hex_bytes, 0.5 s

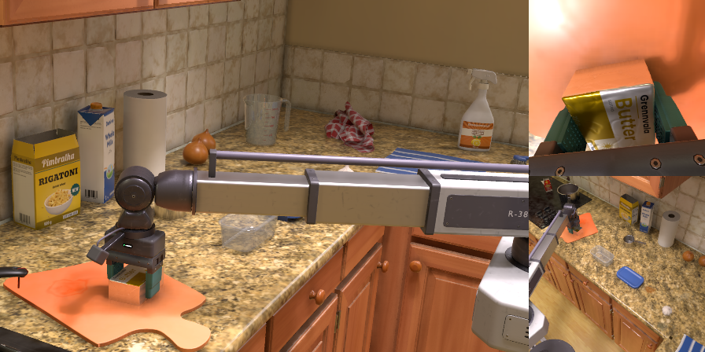R -193 622 1223, 0 100 0, -95 0 32, 62. Base. Camera 649, 2 31 95, 100 -7 0

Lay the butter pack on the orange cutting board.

800800800800800800226800800800
